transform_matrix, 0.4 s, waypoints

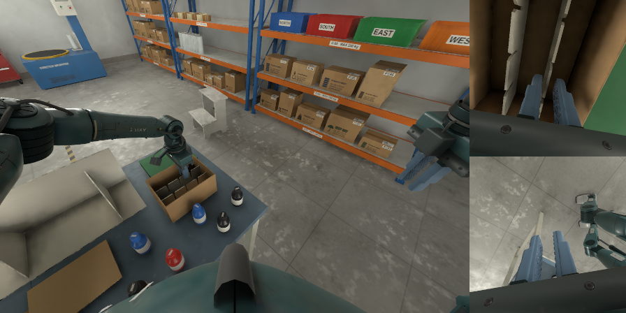R 331 -350 320, 0 0 -100, -100 0 0, 16. L 558 195 83, -1 0 -100, 72 70 -1, 16. Base. Head 0 43. Camera 112 0 586, 73 0 -68, 0 -100 0
right matrix: 0.000 -1.000 0.005 0.331 -1.000 0.000 -0.001 -0.350 0.001 -0.005 -1.000 0.320; gripper: 0.016
left matrix: -0.697 0.717 -0.006 0.558 0.717 0.697 -0.005 0.195 0.001 -0.008 -1.000 0.083; gripper: 0.016
base: 0.000 0.000 0.000
head: 0.000 0.749

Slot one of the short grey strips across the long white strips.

right matrix: 0.001 -1.000 0.007 0.331 -1.000 -0.001 0.001 -0.350 -0.001 -0.007 -1.000 0.320
left matrix: -0.697 0.717 -0.007 0.558 0.717 0.697 -0.004 0.195 0.002 -0.008 -1.000 0.093
